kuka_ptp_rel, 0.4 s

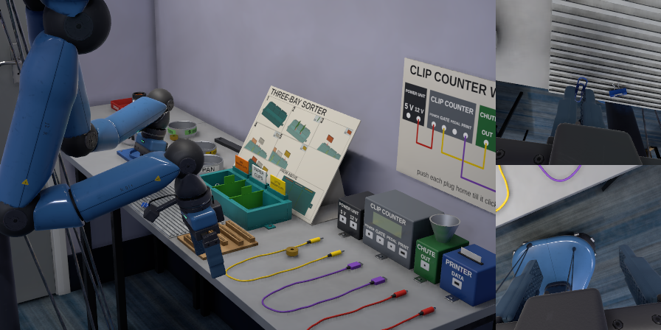R joints 6 -27 137 1 -98 -6, 303 -235 139, 21 0 -98, 0 -100 0, 94. L joints 37 3 96 -7 -113 -27, 322 429 62, -27 -6 -96, 20 -98 0, 10. Torso joints 761. Base. Camera -110 -1547 851, 33 88 -35, 94 -35 0

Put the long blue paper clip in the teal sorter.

R: PTP_REL {A1 -0.17, A2 0.03, A3 0.01, A4 -0.06, A5 -0.04, A6 0.15}
L: PTP_REL {A1 -11.35, A2 4.51, A3 -1.21, A4 4.14, A5 -0.33, A6 11.99}
L: GRIP(9.8)
